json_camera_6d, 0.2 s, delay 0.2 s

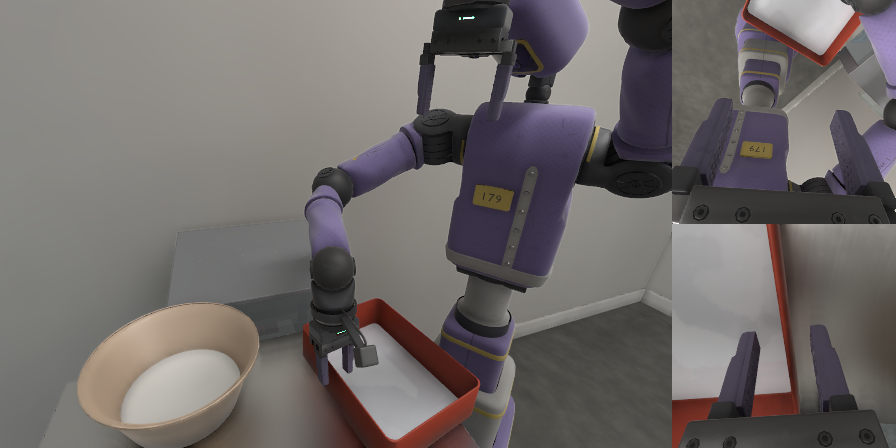R -1 234 523, 2 96 29, -84 18 -51, 35. L 137 -133 369, -4 92 39, -82 -25 52, 68. Camera 486, 4 -92 -39
{"right": {"position": [-0.001, 0.234, 0.523], "rotation": [0.538, 0.235, -0.810, -0.843, 0.178, -0.508], "gripper": 0.035}, "left": {"position": [0.137, -0.133, 0.369], "rotation": [-0.572, 0.298, -0.764, -0.819, -0.252, 0.515], "gripper": 0.068}}

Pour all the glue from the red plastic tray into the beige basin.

{"right": {"position": [-0.001, 0.259, 0.534], "rotation": [0.530, 0.238, -0.814, -0.848, 0.169, -0.503], "gripper": 0.016}, "left": {"position": [0.137, -0.133, 0.369], "rotation": [-0.573, 0.297, -0.764, -0.819, -0.253, 0.515], "gripper": 0.068}}
